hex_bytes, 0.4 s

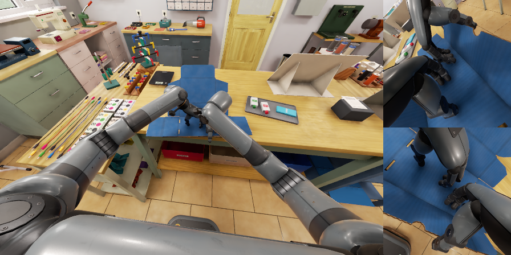R 92 527 393, -4 91 -42, 11 42 90, 77, tips 16 -2 123, 28 90 124, 6 91 124, -17 91 121. L 18 544 478, 0 100 1, -100 0 6, 52, tips 14 -11 124, 26 -79 124, 6 -80 124, -16 -81 121. Base. Head 7 50. Camera 563, 0 77 64, 100 0 0

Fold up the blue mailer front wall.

8037CE71E7F482584D6E58068337FA8008008008008008008008008007FD803866800800800796800800800800800800800800800800800800800800800800800
